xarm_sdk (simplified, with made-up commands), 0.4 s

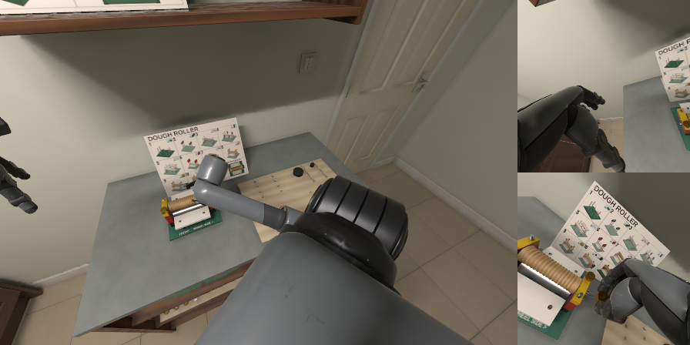R 499 -295 169, 0 0 -100, 85 -53 0, 15, tips 16 32 123, 25 64 124, 6 63 124, -13 42 57. L 605 58 430, 0 0 -100, -100 0 0, 96, tips 17 13 122, 29 -106 123, 6 -107 125, -18 -107 121. Base. Head -53 47. Camera 99 -63 710, 41 -54 -73, -80 -61 0
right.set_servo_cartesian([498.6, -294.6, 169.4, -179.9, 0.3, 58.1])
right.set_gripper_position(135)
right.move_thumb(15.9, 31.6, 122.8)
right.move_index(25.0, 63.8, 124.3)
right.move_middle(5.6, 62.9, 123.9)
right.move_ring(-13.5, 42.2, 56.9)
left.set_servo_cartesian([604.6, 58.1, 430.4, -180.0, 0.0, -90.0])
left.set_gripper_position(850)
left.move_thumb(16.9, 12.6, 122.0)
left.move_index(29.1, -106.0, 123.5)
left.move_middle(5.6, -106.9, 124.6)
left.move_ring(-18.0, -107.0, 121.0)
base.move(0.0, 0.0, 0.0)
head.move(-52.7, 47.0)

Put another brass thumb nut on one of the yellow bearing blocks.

right.set_servo_cartesian([515.8, -268.0, 156.1, -179.7, 0.1, 61.1])
right.set_gripper_position(2)
right.move_thumb(19.1, 53.1, 115.3)
right.move_index(24.1, 50.6, 120.1)
right.move_middle(5.6, 52.2, 118.8)
right.move_ring(-13.3, 41.4, 57.6)
left.set_servo_cartesian([604.2, 58.2, 430.5, -180.0, 0.0, -90.0])
